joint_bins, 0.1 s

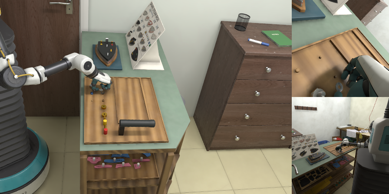R joints -4 34 98 23 -57 19, 437 -429 7, 0 1 -100, 98 -20 0, 15, tips 17 26 107, 17 68 108, 6 43 74, -10 40 66, -21 39 60. Torso joints 405. Base. Camera -318 -1451 979, 58 54 -61, 75 -65 13

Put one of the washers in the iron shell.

128 128 128 128 128 128 41 128 128 128 128 128 128 128 128 128 128 128 128 128 128 128 128 128 128 128
